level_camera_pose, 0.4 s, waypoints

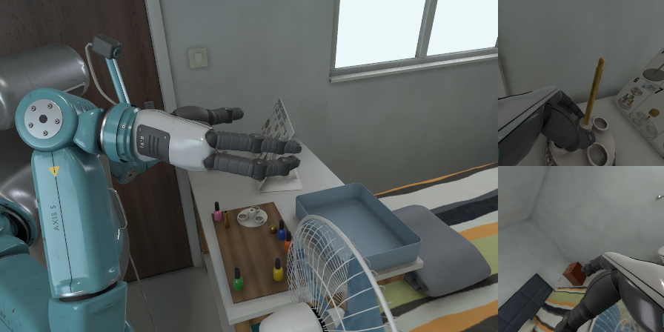R 4 164 365, 84 18 51, 51 6 -86, 96, tips 15 -12 123, 21 106 124, 4 106 125. L -202 738 1439, 76 64 10, 12 0 -99, 18, tips 16 -24 124, 15 -70 125, 7 -44 64. Base. Camera 805, -3 50 87, 100 5 0
R501541341584518551551506414096t500500500i500500500m500500500 L450685610576564510512500401018t500500500i500500500m500500500 B500500500

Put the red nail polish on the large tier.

L449684609576564510512500401022t500503500i500498500m499500510
